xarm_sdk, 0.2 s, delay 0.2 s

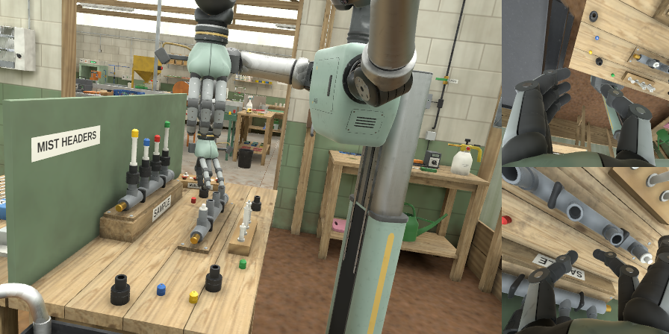R 469 -92 141, -1 8 -100, -36 93 8, 23, tips 0 -21 145, 23 102 129, 0 20 147, -23 102 129. L 494 399 396, -1 0 -100, 0 -100 0, 47, tips 0 33 144, 23 -31 147, 0 -31 147, -23 -31 147. Base. Camera 512 1092 483, -16 -96 -22, -98 14 12
right.set_servo_cartesian([468.9, -92.4, 140.7, 175.6, 0.9, -159.2])
right.set_gripper_position(155)
right.move_thumb(0.0, -21.0, 145.3)
right.move_index(23.0, 101.7, 129.4)
right.move_middle(0.0, 19.6, 146.9)
right.move_ring(-23.0, 101.7, 129.4)
left.set_servo_cartesian([494.2, 399.1, 396.3, 180.0, 0.4, 0.0])
left.set_gripper_position(314)
left.move_thumb(0.0, 33.4, 144.5)
left.move_index(23.0, -30.9, 146.6)
left.move_middle(0.0, -30.9, 146.6)
left.move_ring(-23.0, -30.9, 146.6)
base.move(0.0, 0.0, 0.0)

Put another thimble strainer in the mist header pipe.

right.set_servo_cartesian([473.4, -193.5, 134.3, 176.7, 0.4, -166.2])
right.set_gripper_position(158)
right.move_thumb(0.0, -20.9, 145.4)
right.move_index(23.0, 102.0, 129.1)
right.move_middle(0.0, 19.8, 146.8)
right.move_ring(-23.0, 102.0, 129.1)
left.set_servo_cartesian([493.9, 399.0, 396.6, 180.1, 0.4, 0.0])
left.set_gripper_position(316)
left.move_thumb(0.0, 33.2, 144.5)
left.move_index(23.0, -31.7, 146.0)
left.move_middle(0.0, -31.7, 146.0)
left.move_ring(-23.0, -31.7, 146.0)
base.move(0.1, 0.1, 0.0)
